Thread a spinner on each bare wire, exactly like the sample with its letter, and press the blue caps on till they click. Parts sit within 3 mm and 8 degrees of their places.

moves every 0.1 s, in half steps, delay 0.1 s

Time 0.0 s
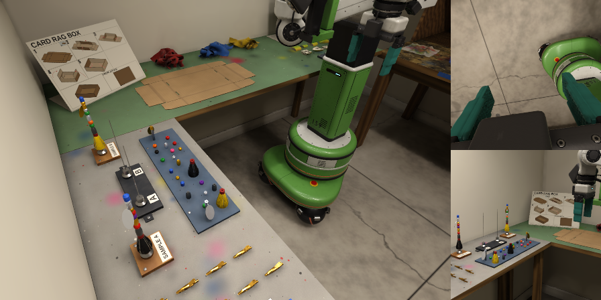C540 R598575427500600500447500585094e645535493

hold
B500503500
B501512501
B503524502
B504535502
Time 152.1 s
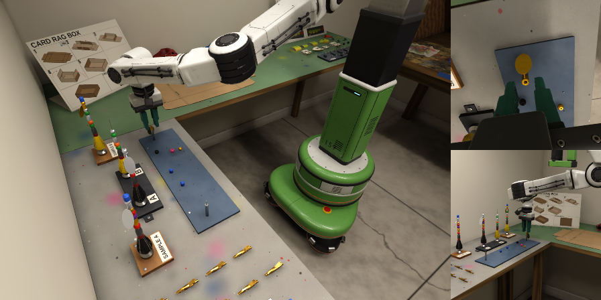C540 R435638444500600500584500555025e504559404

R500514500
hold
hold
R500500500500500500475
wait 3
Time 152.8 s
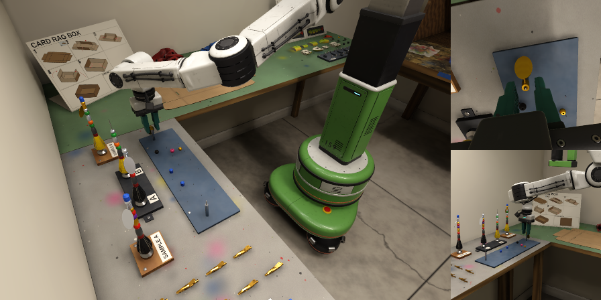C540 R435641444500600500584500555025e505561405

hold
hold
R500498500
hold
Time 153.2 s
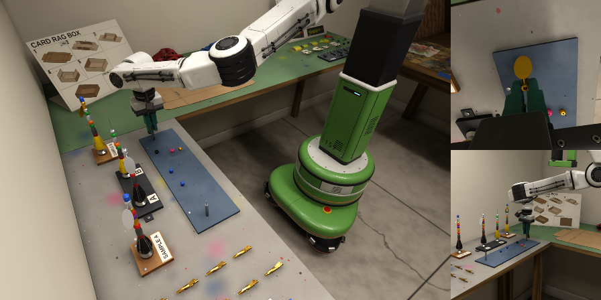C540 R435641444500600500584500555009e505561405

R500492500
R500482500
R500468500
R500456500
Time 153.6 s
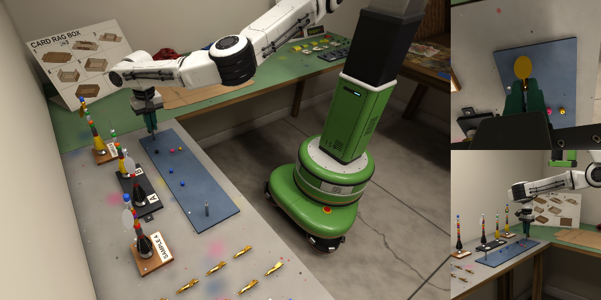C540 R435639444500600500584500555009e505561404

R499438493e501464486
R498420480e504452480
R494410462e509446475
R492414444e512450475
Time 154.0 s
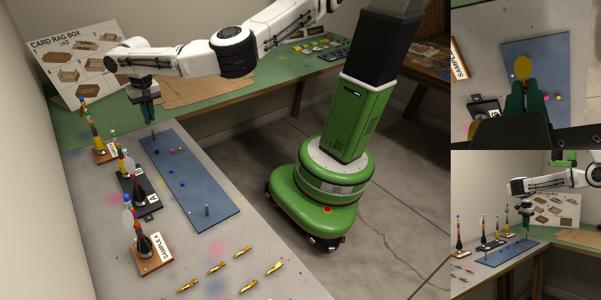C540 R435627442500600500584500555009e505554401

R490422430e514456476
R489426423500502500500e515458478
R489428420
R488428419
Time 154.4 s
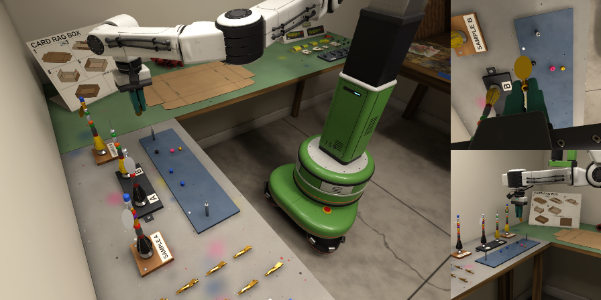C540 R433610429500600500584500554009e508544396

R486436417
R481444417
R475458420
R471472424
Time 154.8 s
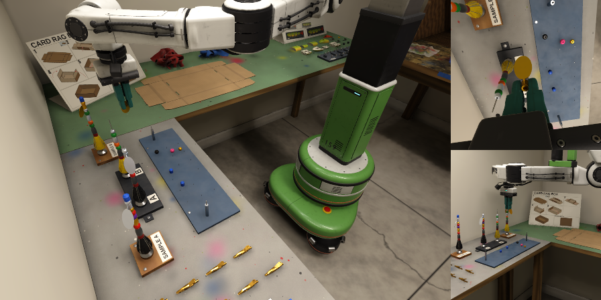C540 R430597412500600500584500554009e511537394

R471488437
R476496457
R485500475
R493500490
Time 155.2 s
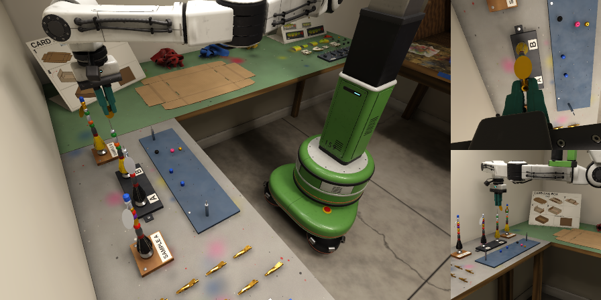C540 R425593398500600501584500554009e507535396

hold
hold
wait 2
R501508501e497498500
R501518501e497502500
